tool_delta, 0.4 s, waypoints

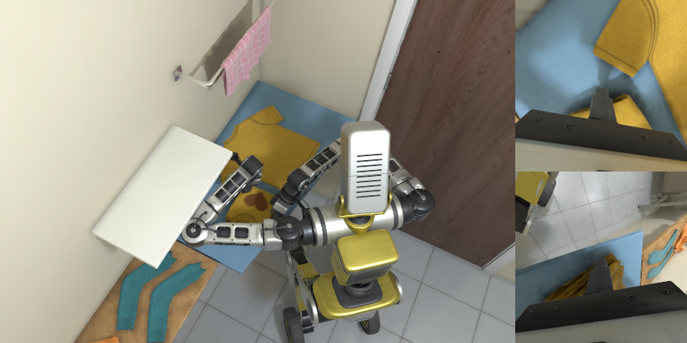R 47 1516 666, -43 79 -44, -37 -60 -72, 0. L -80 1518 806, -29 95 7, 90 25 36, 0. Base. Camera 1554, 0 86 50, 100 0 0

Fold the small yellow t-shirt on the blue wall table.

R500506505498500497500 L499506498 B500500500
